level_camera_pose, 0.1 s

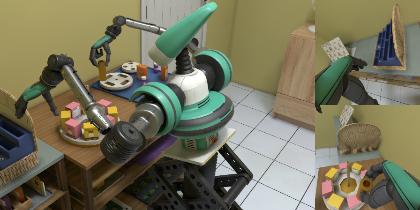R -249 702 1529, 11 91 -41, -97 0 -25, 26, tips 15 26 124, 23 68 125, 7 68 125, -10 42 56, -22 41 51. L -398 665 1039, 1 100 -1, 100 -1 -2, 96, tips 15 12 123, 21 -106 124, 4 -106 125, -13 -107 122, -28 -104 102. Base. Camera 1753, 1 52 86, 100 -2 0
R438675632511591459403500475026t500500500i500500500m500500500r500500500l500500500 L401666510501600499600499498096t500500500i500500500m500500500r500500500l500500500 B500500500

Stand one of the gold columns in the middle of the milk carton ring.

R433668622510591459403500477012t501512497i499494498m500494498
